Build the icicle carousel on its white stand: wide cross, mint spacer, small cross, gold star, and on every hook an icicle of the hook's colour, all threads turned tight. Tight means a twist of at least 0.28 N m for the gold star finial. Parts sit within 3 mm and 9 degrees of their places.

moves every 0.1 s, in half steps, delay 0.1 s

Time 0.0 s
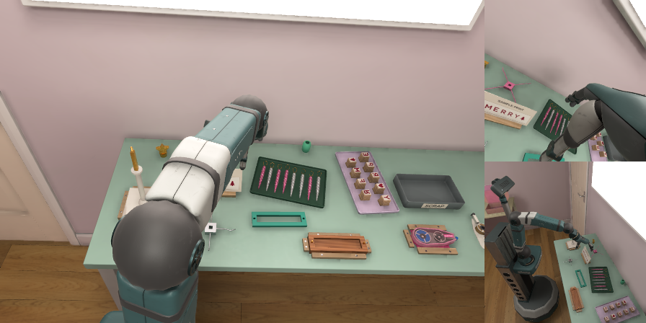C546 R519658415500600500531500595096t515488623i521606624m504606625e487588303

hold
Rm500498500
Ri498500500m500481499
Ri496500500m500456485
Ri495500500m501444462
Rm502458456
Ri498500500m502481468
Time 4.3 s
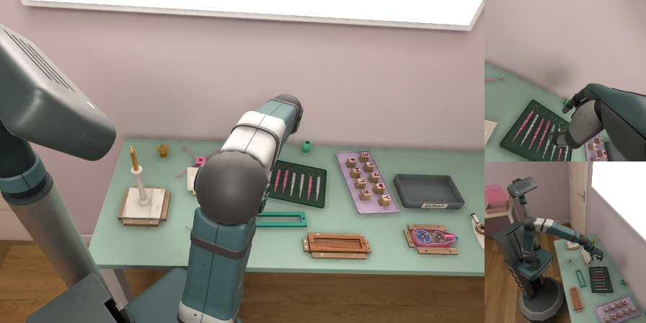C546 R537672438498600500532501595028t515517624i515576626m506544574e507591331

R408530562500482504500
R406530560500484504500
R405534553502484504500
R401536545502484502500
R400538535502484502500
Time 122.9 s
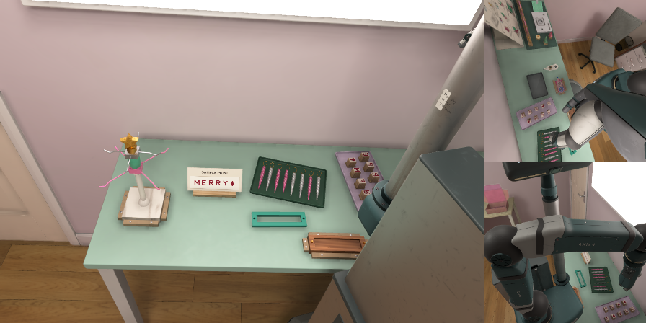C546 R632589428466580550545561434029t515516624i515577626m506543574e632522330

B523501570
B524502574
B525502577
B525502579
B526502580
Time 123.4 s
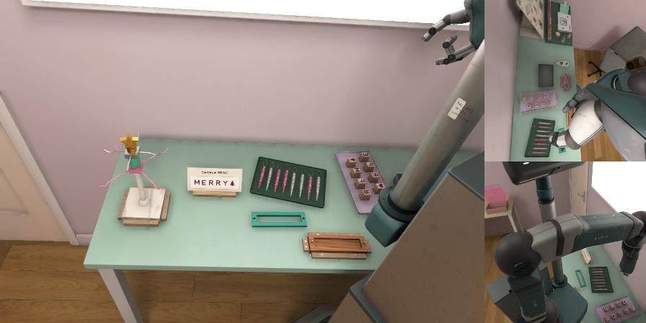C546 R614589433453580539562561450029t515516624i515577626m506543574e642522339

B527502582
B527502583
B527502584
R498500500 B526503583
B526503582
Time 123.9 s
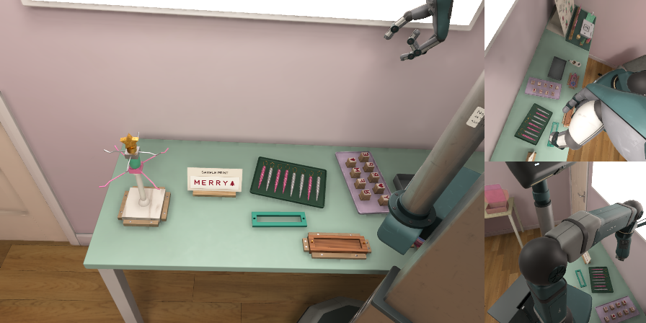C546 R592589433444580522574561471029t515516624i515577626m506543574e649522353

B526502577
B525502573
B523502573
B522502570
B521502564
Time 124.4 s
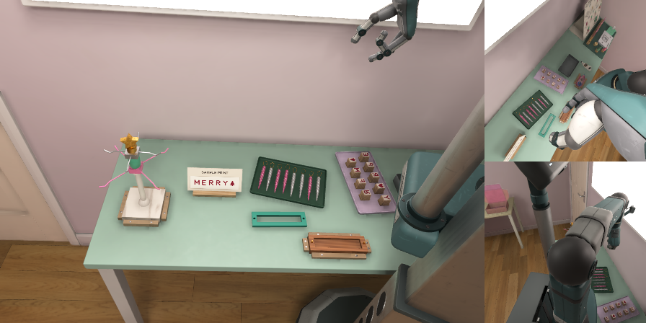C546 R574589427440580505579561494029t515516624i515577626m506543574e651522366

B520502559
B518502554
B515502548
B513501542
R502498500 B511501536
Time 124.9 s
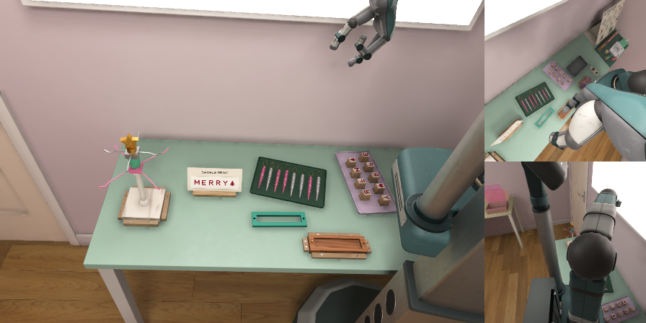C546 R563589420440580493579561510029t515516624i515577626m506543574e650522376

B509501529
B507501522
B505501515
B502501508
hold
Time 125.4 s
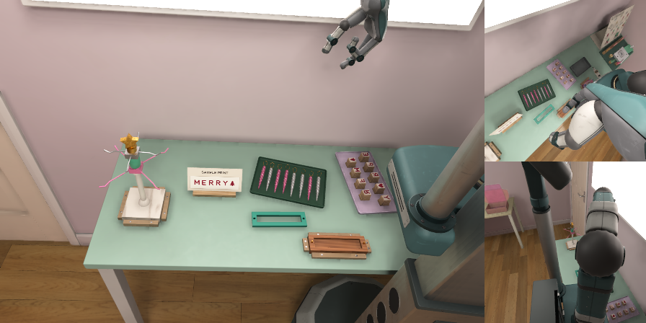C546 R559589418440580489578561515029t515516624i515577626m506543574e650522379

hold
R500520502498502496500t500508500i500491500 B500500500
R499544508497504492500t500511500i500487500
R497568514495506487500t500511500i500487500
R499584514493506485500t500510500i500493499
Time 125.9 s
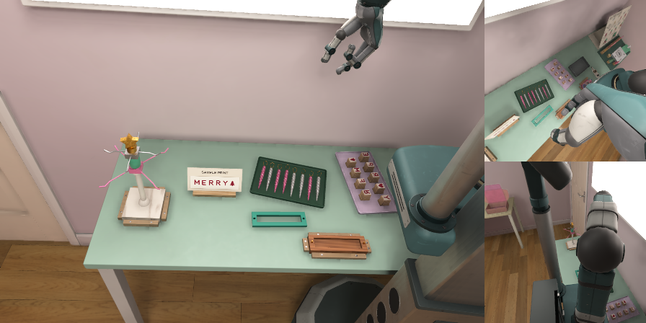C546 R559598419445582488582556511014t515525624i515565626m507543574e645523381

R499596516492506483500t500501500
R499600516492508481500t500507498i501489497m500500499
R498602518492508481500t500503500i500498500m500500501
R499602516492508483500
R497600516492508483500t500501501
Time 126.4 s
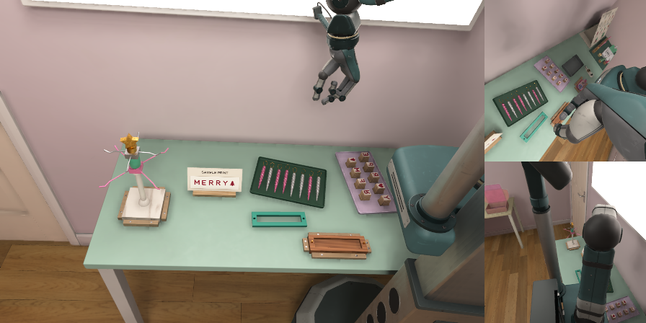C546 R559626424458590485591542502004t515532624i516559625m507543574e627527391

R496600518492506483500t500508498i501492498m500500499
R496602520492506483500t502521492i504479491m500500497
R498602520492506483500t500505499i500496499m500500499
R498600522492508483500t499494502i498509503m500500501
R498600524492508483500
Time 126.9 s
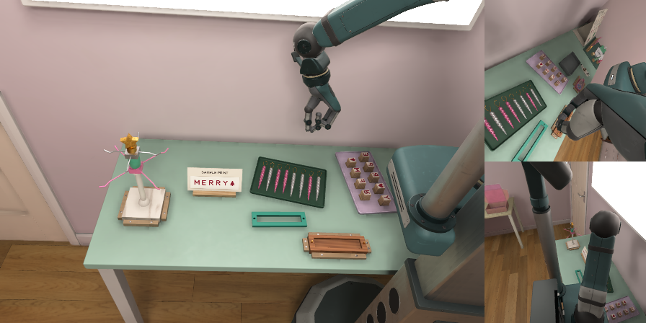C546 R559654429473594479596526493000t515539623i517554624m507543573e606540404

R499598528490508483500i499506502
R501598532490508483500
R503598536490508483500
R504596539489510485500
R504596539491510485500
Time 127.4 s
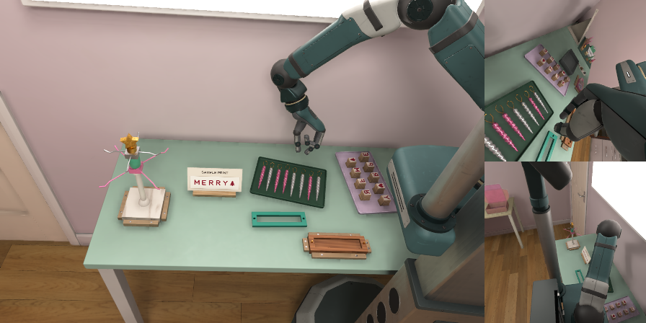C546 R560681438487595471598508484003t515534624i516560626m507543574e590564420

R503594536491508487500
R504586526495506491500
R502574516496504496500
R501556506
R500538500
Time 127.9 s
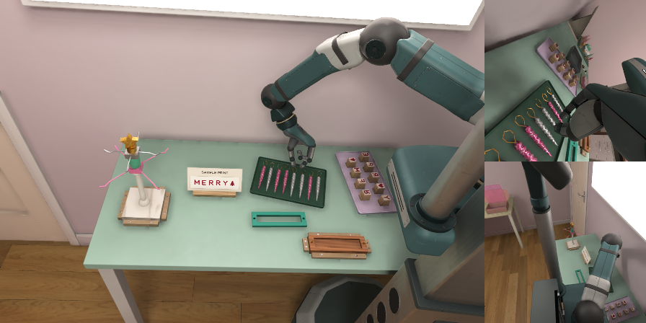C546 R561702445493594466598499479003t515534624i516560626m507543574e585587428

R500520500
R500506500
hold
hold
hold
R498516500t501498500i500502500
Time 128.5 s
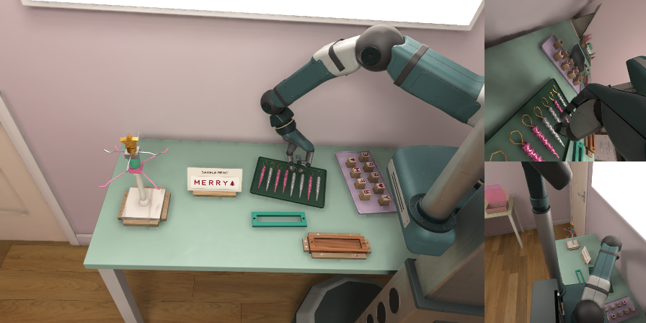C546 R561705445493594466598500479003t515534624i516560626m507543574e584589429

R496530502
R496530502t500498500
R498524502
R500520500
R502520500
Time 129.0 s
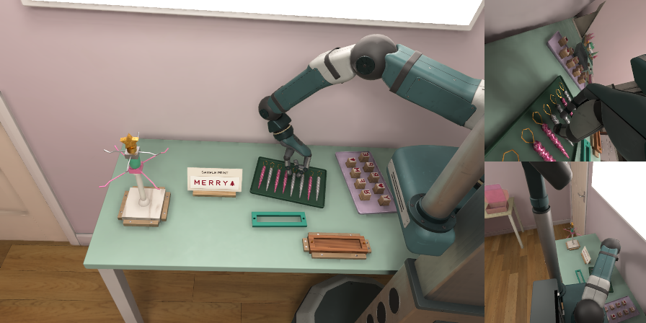C546 R560712445493594466598500479006t515532624i516562625m507543574e583596429

hold
R500504500
hold
hold
R500500500
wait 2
Rt500505500i500495500
hold
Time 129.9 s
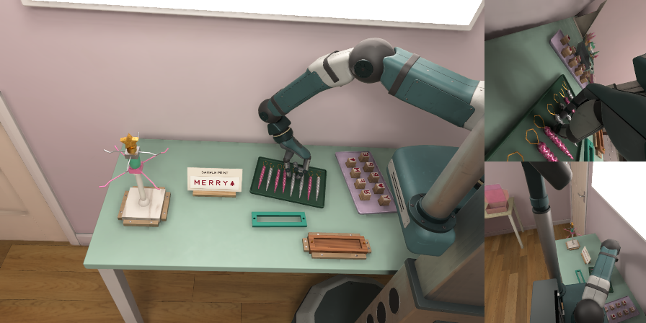C546 R560713445493594466598500479006t515532624i516562625m507543574e583597429

Ri501494500
Rt500500501
Rt500502499i500496498m500500499
Rm500500497
Rt501506498i501496499
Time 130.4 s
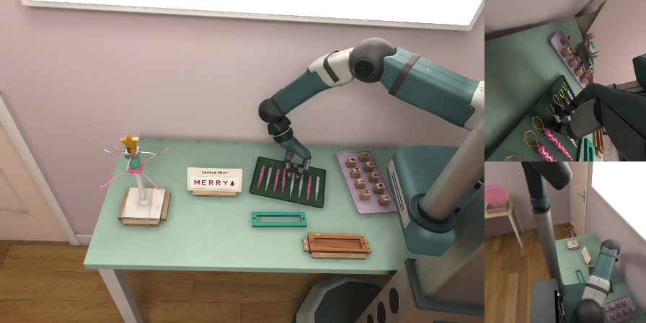C546 R560713445493594466598500479001t515534625i516557625m507543574e583597429

Rm500500497
hold
hold
hold
R502490500
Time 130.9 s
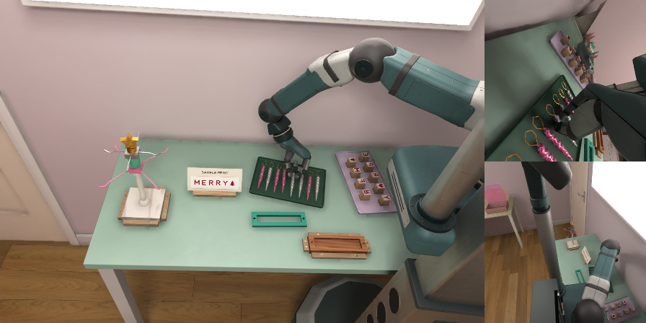C546 R560713445493594466598500479000t515535624i516557626m507543570e583597429

R502480500
R500474500
R500474498
hold
R500496500
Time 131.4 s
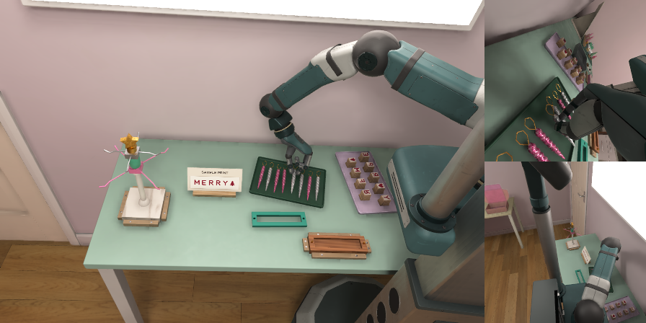C546 R561708445493594466598500479000t515536624i516557626m507543570e584592429

hold
hold
R500480500500498502500
R496460498500496504500
R485452493503492512500
R475456488506486521500
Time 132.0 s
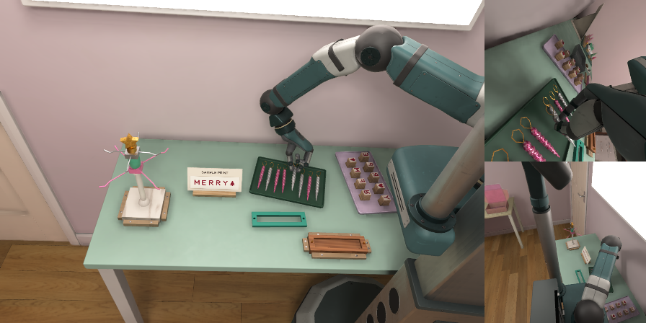C546 R560703444491594466598503481000t515536624i516557626m507543570e585585427

R469462485508482527500
R465470485507478529500
R465476485509478529500
R463478485509478529500
R463478485509478529500
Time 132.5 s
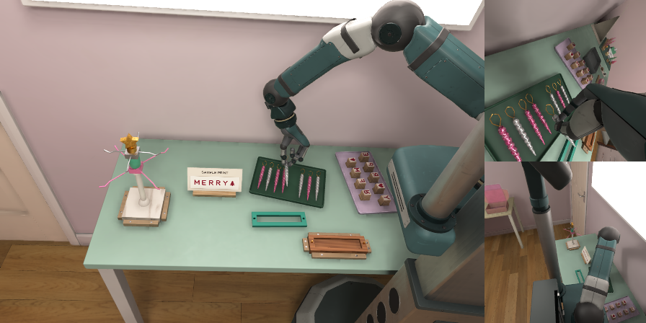C546 R550694440473592470596528500000t515536624i516557626m507543570e587569419

R465480487510478527500
R465480487510478527500
R463480487512476527500
R463482485512476527500
R465482485512478527500
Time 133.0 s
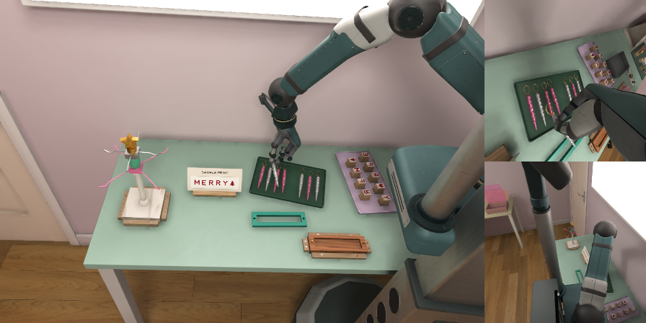C546 R539688436457585471583551524000t515536624i516557626m507543570e589560413

R463482487514476527500
R463482487514476527500
R463482485514476525500
R461480484514476525500
R461480484516476526500
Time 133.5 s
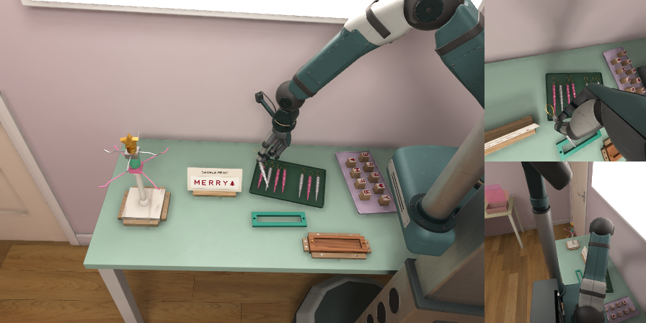C546 R528683432443576469560564548000t515536624i516557626m507543570e591554407

R461480484516478526500
R463482483516478526500
R461482482516478526500
R459480484518478524500
R461480484518478524500
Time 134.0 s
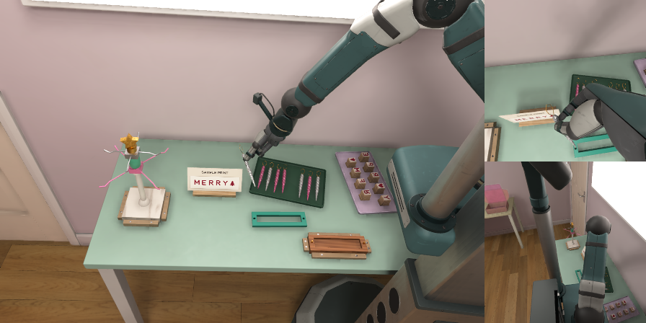C546 R517677428433567467532566568000t515536624i516557626m507543570e591552403

R461480482520478524500
R461480482520478524500
R459482482520478524500
R459482482520480524500
R459480482522480526500
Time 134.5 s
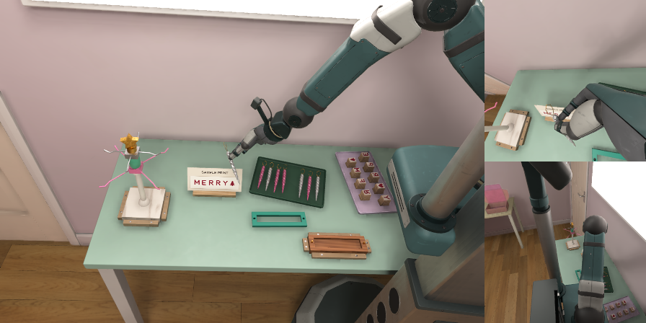C546 R506672423427558464502555583000t515536624i516557626m507543570e589553401

R459480482522480524500
R459480482522482524500
R459480482522482524500
R460480480524484524500
R458480480524484524500
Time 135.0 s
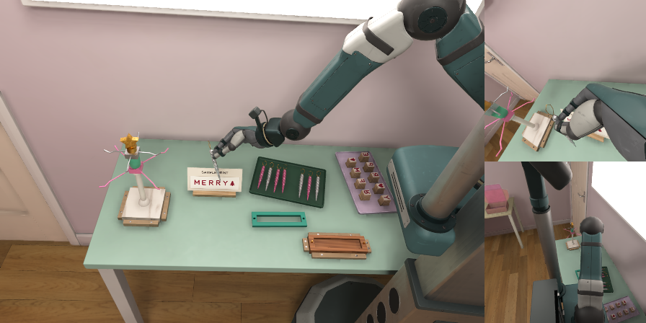C546 R495666418422549461476534591000t515536624i516557626m507543570e585557399

R457480482526484525500
R455482482526486525500
R454484482526488525500
R452486481524488524500
R449492483522490522500
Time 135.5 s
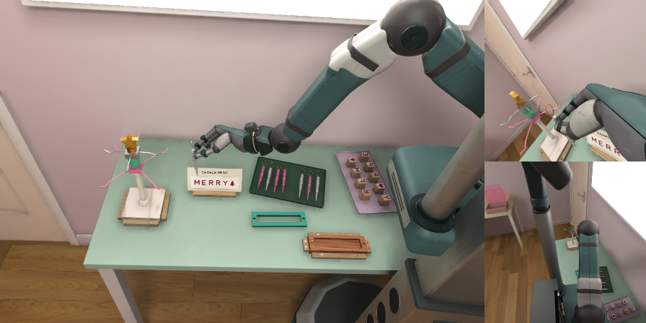C546 R482661414417540461459504591000t515536624i516557626m507543570e579566397

R449500487518492520500
R457508492513494513500
R466512497
R482510500
hold
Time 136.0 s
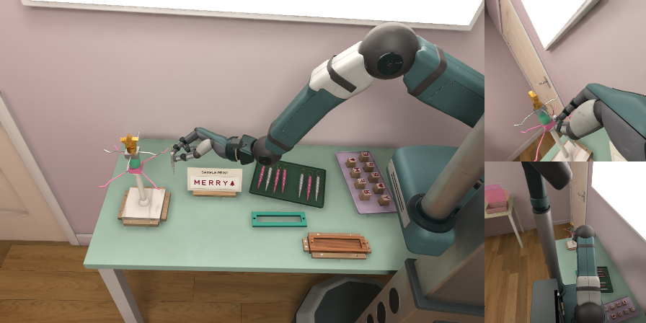C546 R470662411415535461455488588000t515536624i516557626m507543570e574575396

hold
hold
hold
R488506503
R478514504
R478518502
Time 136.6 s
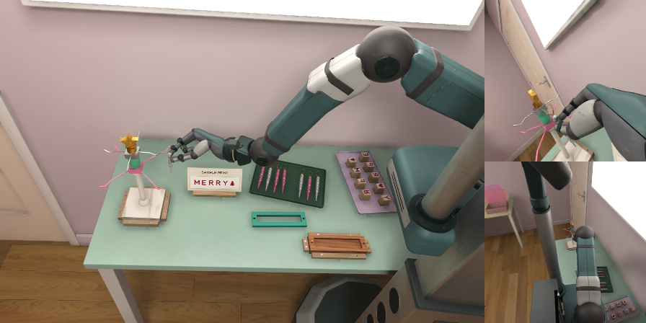C546 R468663411415535461455488588000t515536624i516557626m507543570e573578396

R482514500
R484510501
R484508501
R484510501500500500500
R486512501
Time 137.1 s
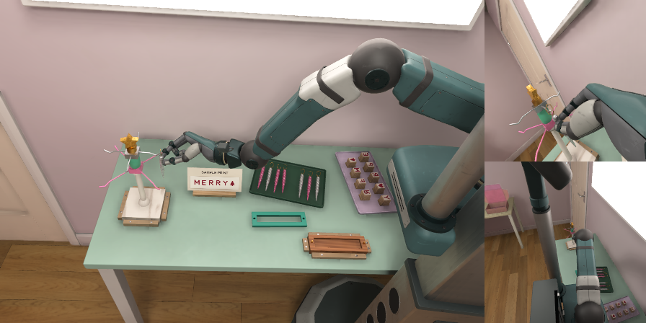C546 R463667411415535460454489588000t515536624i516557626m507543570e571583396

R488512501
R492512501
R496506502
hold
hold
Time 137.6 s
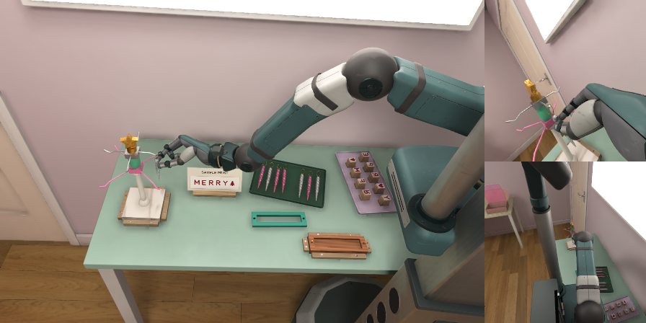C546 R460669412415535460454489588000t515536624i516557626m507543570e570587396

R500500500t501502500i500497499m500500499
Rt500501500i500499500m500500499
Rt500499500i500501500m500500501
Rt500497500i500503500m500500501
Rt500496500i500504500
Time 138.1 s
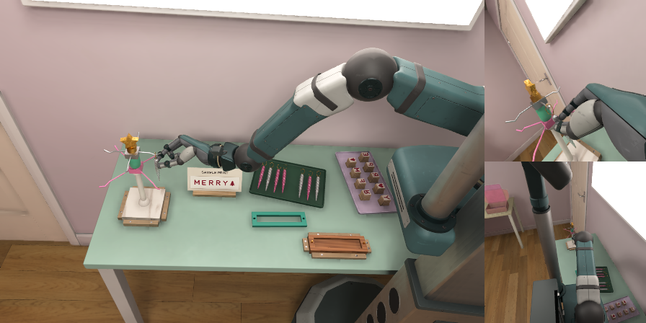C546 R460669412415535460454489588001t515535624i516558626m507543571e570587396

hold
Rt500499500i499503500m500500501
Rm500500502
R502498500
R512494505m500500502
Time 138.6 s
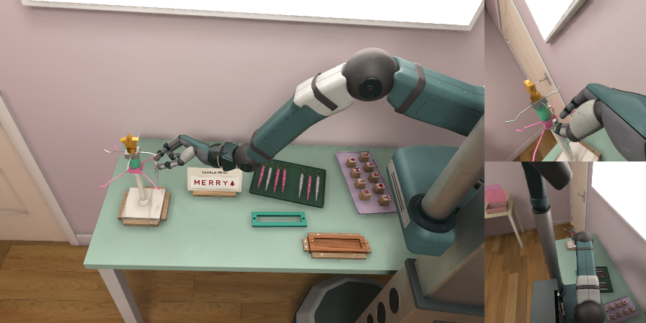C546 R460669412415535460454489588005t515532624i515562626m507543572e570586396

R525490510502502500500
R541488516504502496500
R552490519507502493500t500499500m499500501
R564498520515502485500
R573506519522498478500
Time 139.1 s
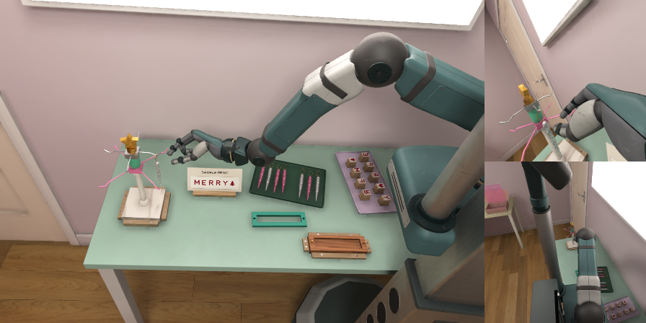C546 R472668416417542465455485588006t515532624i515562626m506543574e574577399

R573510517525496472500
R567514514525494472500
R565518514525492472500
R565520514525492472500
R565520514525490470500
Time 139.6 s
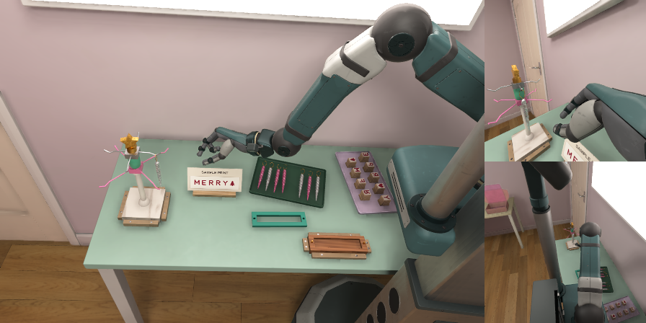C546 R492673421432569474446478581006t515531624i515562626m506543574e580566401

R565520516525490470500
R565522516523490472500
R565524516523488472500
R567524518523486472500
R569524518521486472500
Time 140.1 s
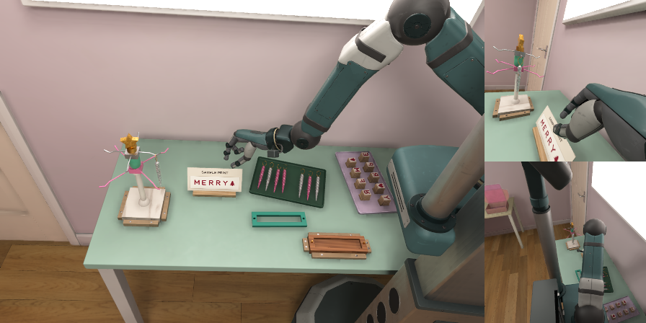C546 R511680426456588486432477569006t515531624i515562626m506543574e586559404

R569526518521486470500
R568524520521484472500
R570526521519484472500
R570526523517484471500
R570526523517482471500
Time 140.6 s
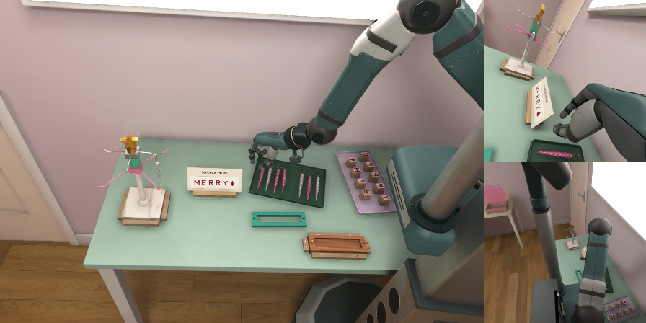C546 R531687432482598498417486554006t515531624i515562626m506543574e590556408

R572528525517480471500
R574528525517480469500
R574528525515478471500
R576530525513478471500
R576530527511478471500
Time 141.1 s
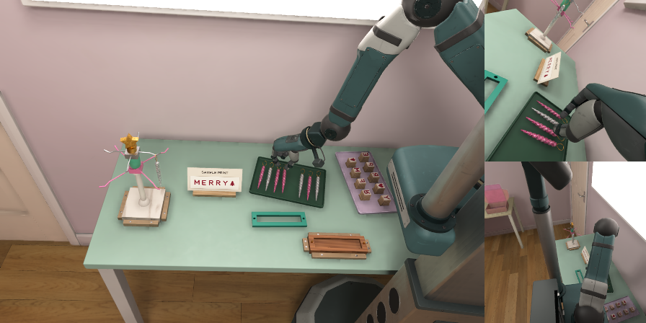C546 R551695438508599512407503536006t515531624i515562626m506543574e593556414

R572528527509480473500
R566524524508482477500
R552520519506484482500
R537514515503490486500
R521506510501494492500
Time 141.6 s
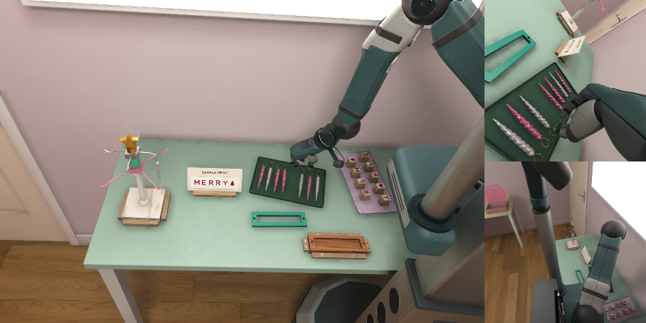C546 R567701444524595521404519521006t515531624i515562626m506543574e596558421

hold
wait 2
Rt500499500i500502500
Rt499490502i499513502
R500500500t499475502i499528501
Rt500464500i499536499
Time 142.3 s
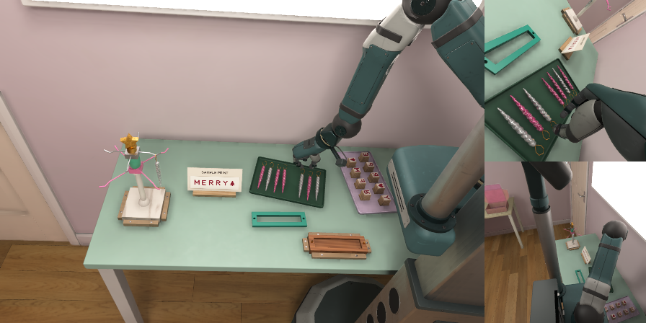C546 R568701445525594521404521521015t515526625i515569627m506543574e596558421

Rt501466497i501531496
Ri501518496
hold
hold
hold
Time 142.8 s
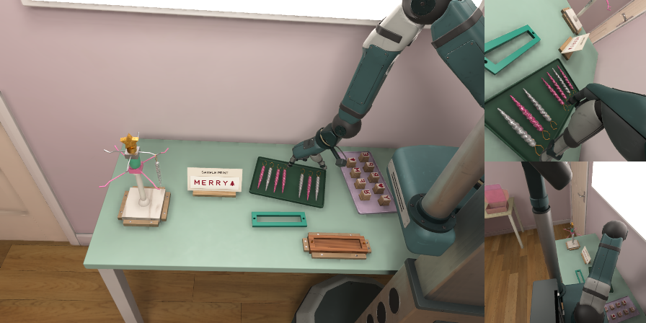C546 R568701445525594521404521521070t515488623i515603625m506543574e596558421

R500496500t500511501i500487501
hold
R500516500t500513500i500488498
R500538500t500510496i500491490
R500540500t500511489i501489482
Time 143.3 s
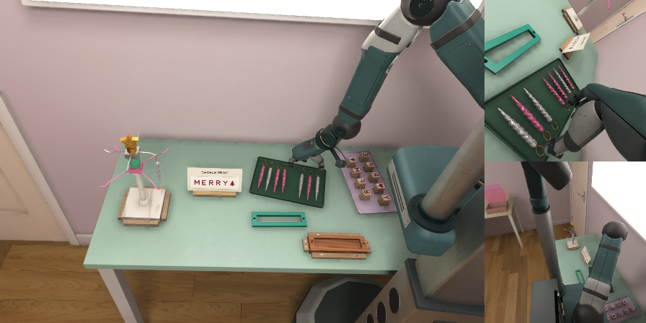C546 R568705445525594521404521521047t516503624i515586623m506543574e595561422

R500530500t500512484i500490485
R502516500t500510486i501491491
Rt501512492i501490498
R500500500t501511497i502488500
Rt501511499i501488500
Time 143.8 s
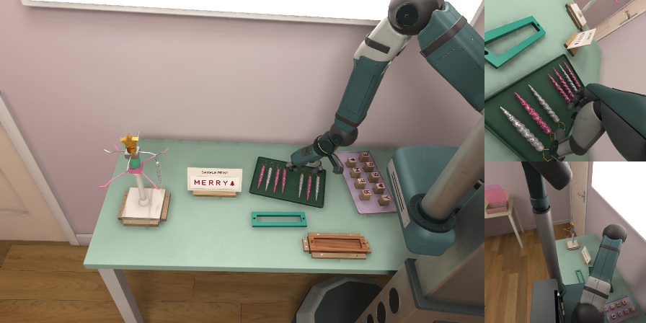C546 R568709445525594521404521521020t517521607i517569608m506543574e593565424

Rt501508499i501495500
Ri501495500
Rt500506500i500497500
Rt499496500i500497499
Rt500497500i500497499m500500498
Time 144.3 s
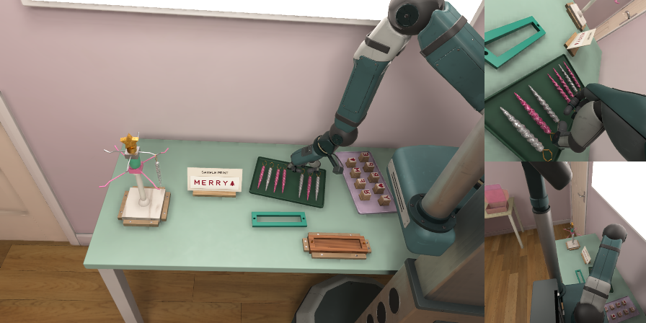C546 R568709445525594521404521521007t517531607i518561608m506543574e593565424

Rt500502500i500499500m501500500
Rt501504500m500500501
Rt501501500i500502500
R500510500t501501500
R498524500t500501500
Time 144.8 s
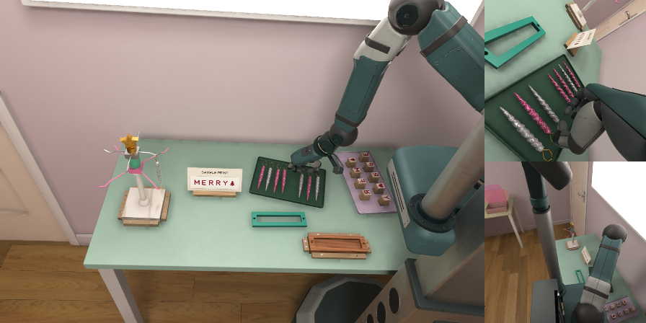C546 R568710445525594521404521521007t518531607i518561608m506543574e592566424

R496526500
R498522500
R500518498
R500518500
R500512500
